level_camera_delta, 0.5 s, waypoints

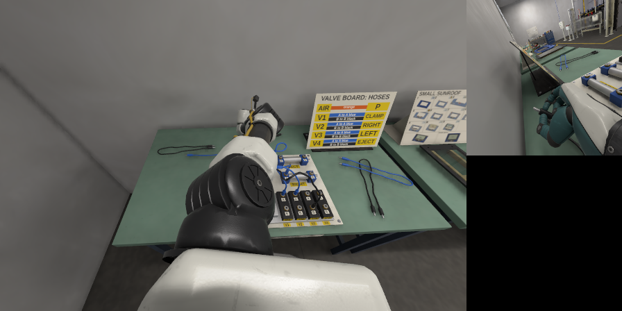R 244 564 748, 50 52 69, 82 -5 -57, 2, tips 17 34 107, 19 56 109, 7 45 63, -10 43 56, -22 42 51. Base. Head -85 49. Camera 680, 0 76 65, 100 0 0

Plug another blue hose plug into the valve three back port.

R501588451473490524498t502518490i504481487m500500500r500500501l500500500 B500500500
